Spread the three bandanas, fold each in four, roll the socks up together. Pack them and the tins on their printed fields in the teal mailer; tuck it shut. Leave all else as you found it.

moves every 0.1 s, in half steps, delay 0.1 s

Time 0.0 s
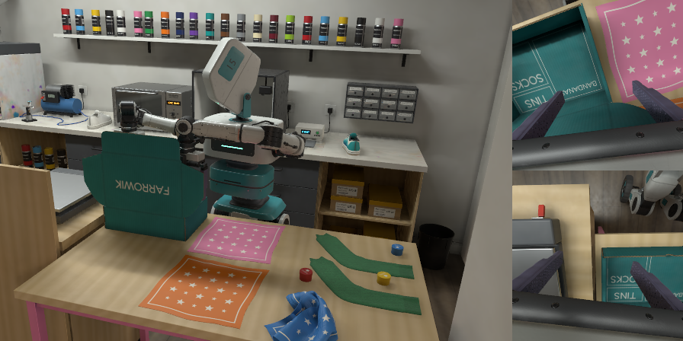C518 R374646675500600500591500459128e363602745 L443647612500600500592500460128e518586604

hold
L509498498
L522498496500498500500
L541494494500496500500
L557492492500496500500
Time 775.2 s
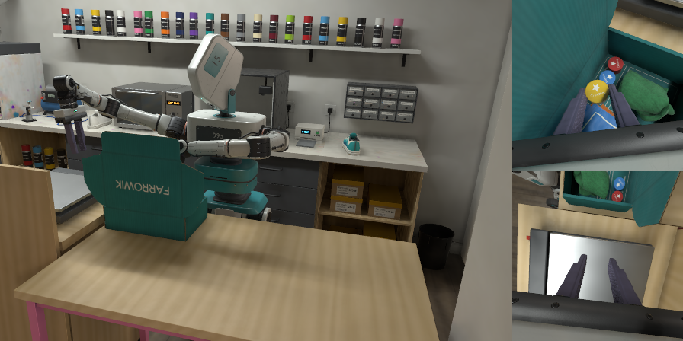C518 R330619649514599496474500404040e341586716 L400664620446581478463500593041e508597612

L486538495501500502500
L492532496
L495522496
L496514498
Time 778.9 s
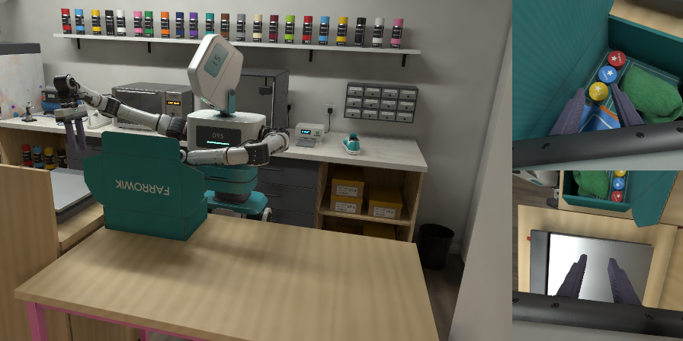C518 R331618649513599496473500404040e342585716 L400671620445580478463500593049e507604611

R506494495 L532440508501504494500e524454499
R510490493 L539440511501506492500e530450500
R511490491501500502500 L543446510500508490500
R508494494 L528468507500506493500
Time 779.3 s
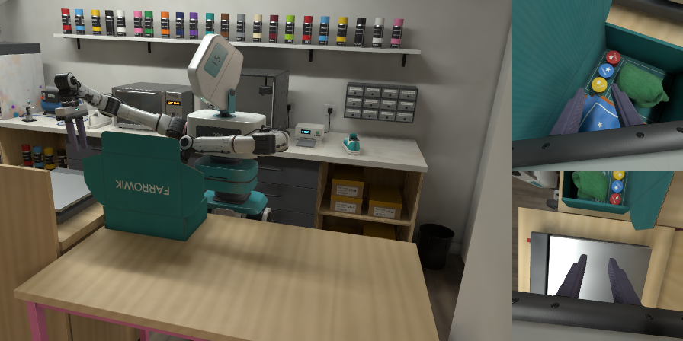C518 R333616648513599497473500404040e342584715 L407658622448583481467501594049e513594611

L508490501
hold
hold
R506494495498498501500e503490500 L528474504501508492497
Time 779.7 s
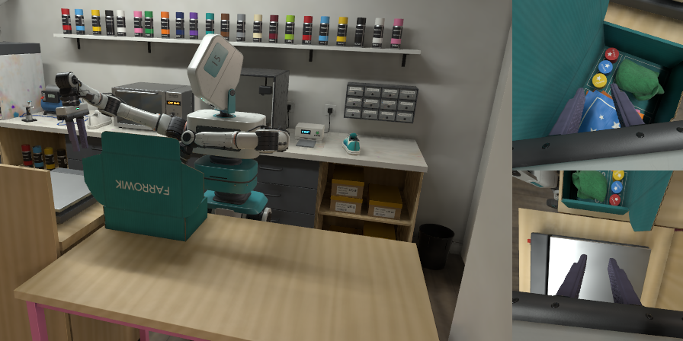C518 R333616647512599497473500404040e342583714 L410655622449584481469502595049e515591611

R511486491 L555448506502514486500
R517482489 L566436507502516483500
R516484488501500502500 L566438507501518482500
R515488486502500503500 L562440505500518480500
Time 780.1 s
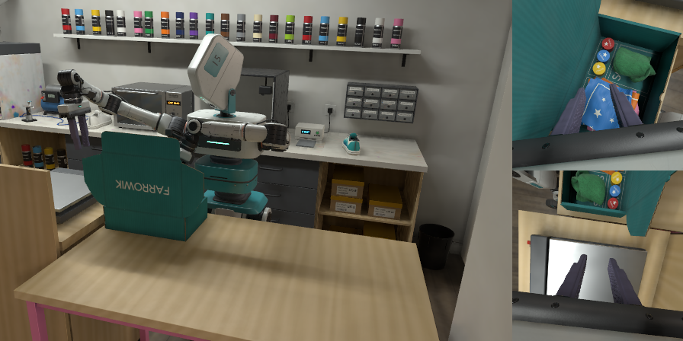C518 R336613645512599497474500404040e343581713 L421644624456589487479504598046e522586611

R516488485 L561440501500516480497
R517486482500500503500 L561438491501516482500
R517484479500500503500 L561436484503518480500
R519486478500500503500e513474485 L558436481501518479500
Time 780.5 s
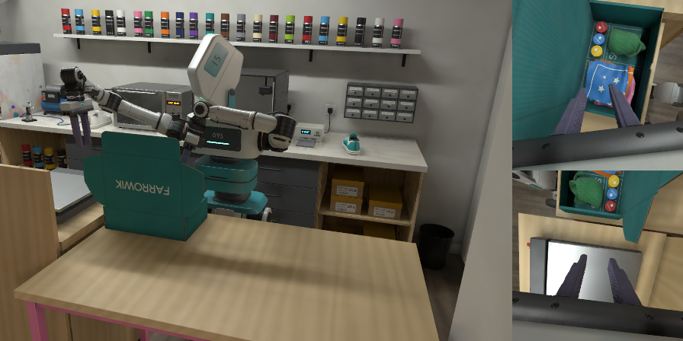C518 R340610642509600497474500404040e345578709 L435630623467594492493506600043e529579613

R519486478501500504497e517470487 L556438477500516480497
R520484480501500504497e515474483 L555438476499516483500
R520486477500500503497e514480479 L554438471501516482500
R519490473500500503500 L548444468501516482500
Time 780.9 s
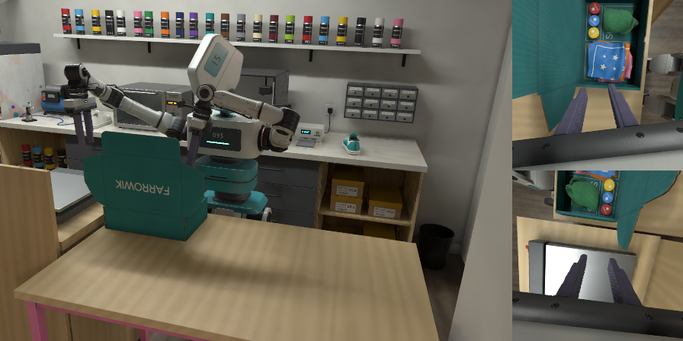C518 R344607637506600498474500404040e348573706 L447616618480598496507505600040e532574615

R518492471 L539456465499514483500e492472516
R517494469502500503500 L526470455499512486500e490462520
R517498467501500504500 L517482447500512487497e481470517
R516502462501500504500 L507492440501510489500e471480515
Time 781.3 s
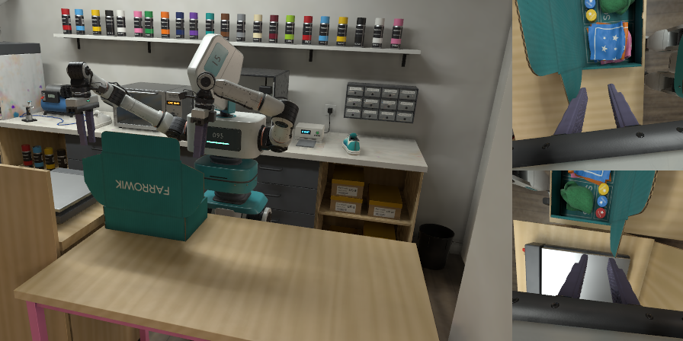C518 R348605630504600499474500404037e351569700 L455607609491600499518503598040e531568619

R515504461501500504500 L500498437500508490500e464488510
R514504462 L498500441500508493500e464490510
R511504469500500503500 L500502450500506493500e467492510
R509502478500500503500 L498502461499504496500e472498506
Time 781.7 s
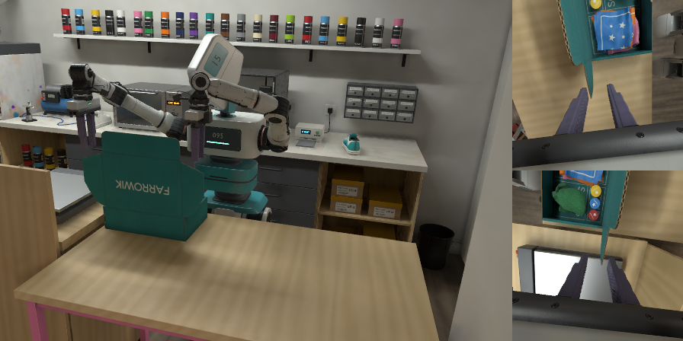C518 R351606622502600500474500404037e356567692 L455606596498600501525500597037e523564621

R506502485 L496500475499504498500
R503500490 L497500487499502498500
L499500496
hold
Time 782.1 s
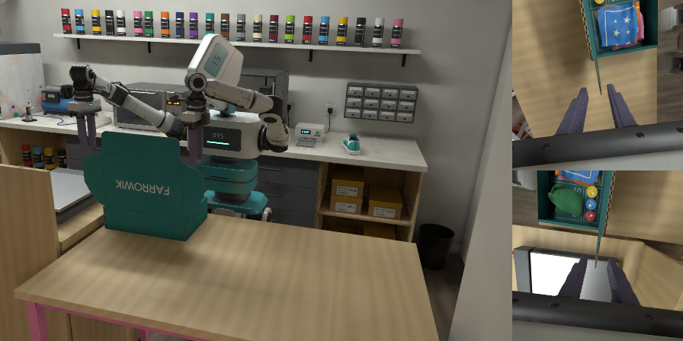C518 R352606619500600500474500404037e358567689 L455606592500600501527499596037e518564622

hold
R501508502501500502497 L498506501500500500497
R501516502 L498514504500500500491
R500524500500498500500 L496524505498498501500
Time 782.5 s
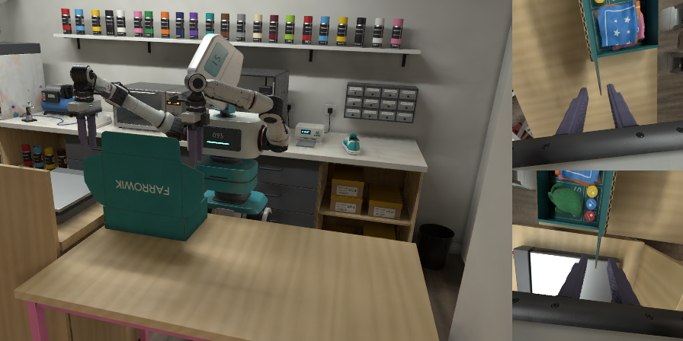C518 R353607619500600500474500404037e357567689 L454607592500600501527499596037e518565622

R500530500 L495530506498496501488
R503534500500498500490 L495532506
R503534500500498500487 L495532504500500500497
R500530500 L498530501500500500500
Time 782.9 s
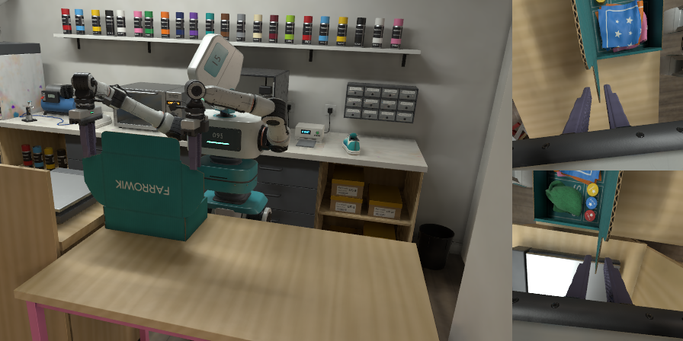C518 R353614619500600500475500403021e355570690 L454614593500600500525500597021e521566620

R500526500 L500528500
R500522500 L500522500
R500516500 L500514500
hold
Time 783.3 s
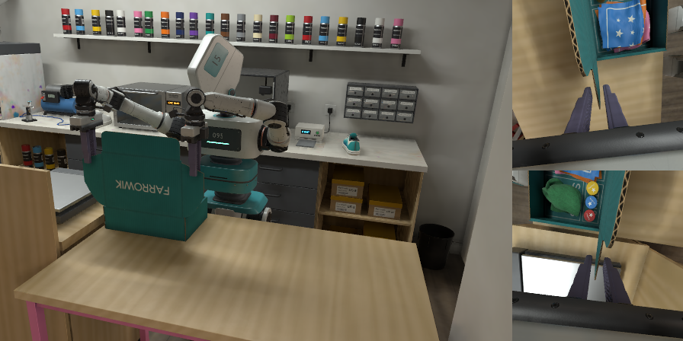C518 R353620619500600500475500403021e353572692 L453619593500600500525500597022e522569619

L500502500
hold
hold
R500500500500500500479 L500500500500500500479
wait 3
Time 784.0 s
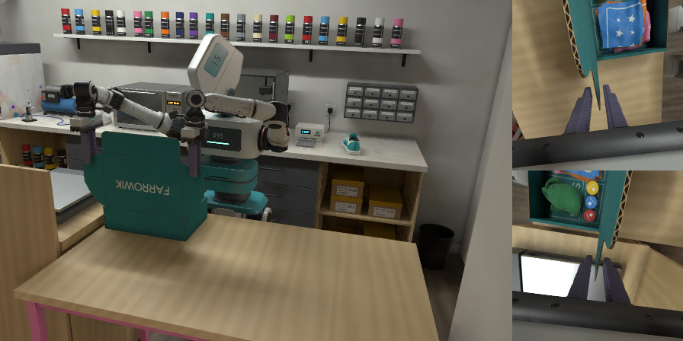C518 R353620619500600500475500403021e353572692 L453620593500600500525500597022e522569619

hold
hold
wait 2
R501500502500502500508 L501500502500498500508
R501500504500508500500 L502500503500492500500
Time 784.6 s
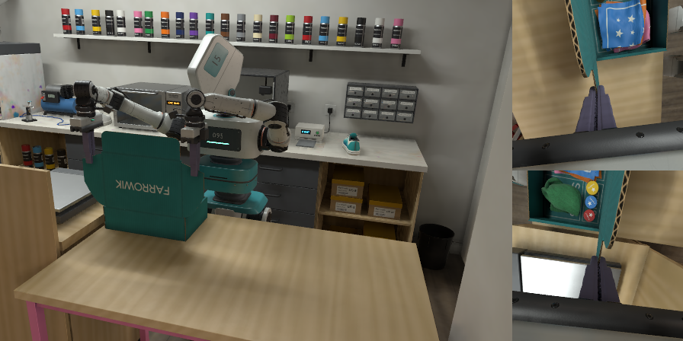C518 R353620619500600500475500403002e352572692 L453620593500600500525500597002e522569618

R502500506503514500500 L502500506500486500500
R503500508503520500500 L502500509500480500500
R504500509500524500500 L501500512500476500500
R506500511500524500500 L501500512498476501500
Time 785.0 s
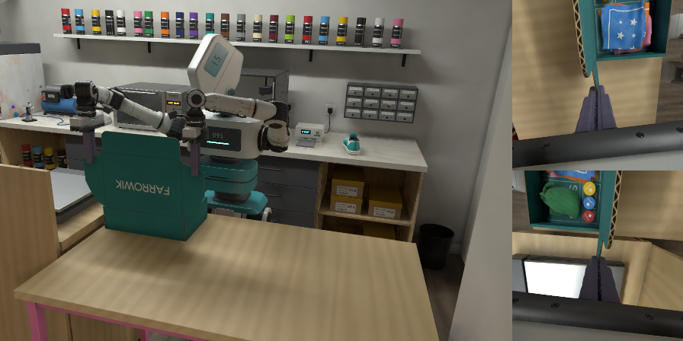C518 R353620620500600500466500406002e352572693 L454620594500600500515500599002e523568619

R506500511502524499500 L501500512500476500500
R506500511502524499500 L499500511500476500500
R506500511500524500500 L499500511500476500500
R507500510500524500500e502492509 L499500511500476500500
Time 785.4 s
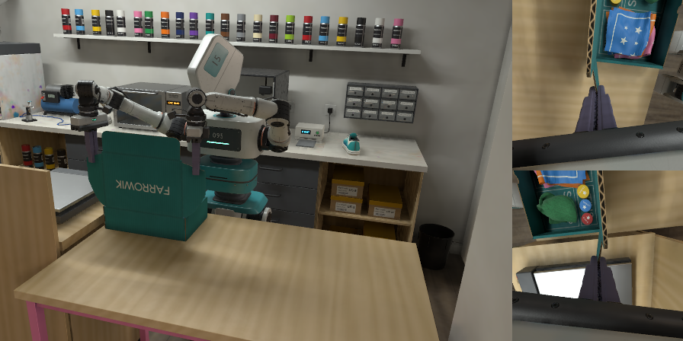C518 R354620622500600499450499414003e351572695 L454620597500600499497501600003e524567619

R507500510500524500500 L499500511500476500500e502486509
R507500510500524500500 L497500512498476501500e502486509
R507500510500522500500 L497500512498476501500e502490506
R508500507500522500500 L497500512500478500500
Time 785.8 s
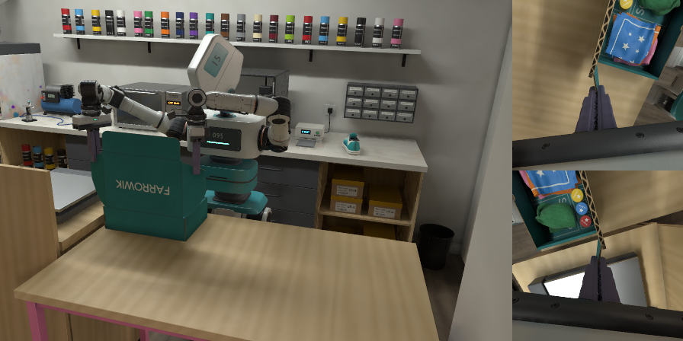C518 R356620625500600499435499424003e351571698 L454620599500600499479501598003e525565621

R508500507500522500500 L496500511500478500500
R509500508500522500500 L496500511498478501500
R509500508500522500500 L496500511498478501500
R509500508500522500500 L496500511498478501500
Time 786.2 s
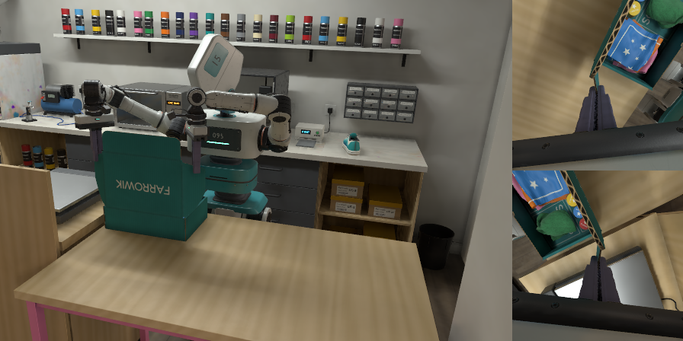C518 R357620626499600498423498436003e350571700 L453620602500600498463502593003e526563622

R509500508500522500500 L496500511498478501500
R509500508500522500500 L496502511498480501500
R509500506499522498500 L494502509498480501500
R509500506499522498500 L494502509498478501500
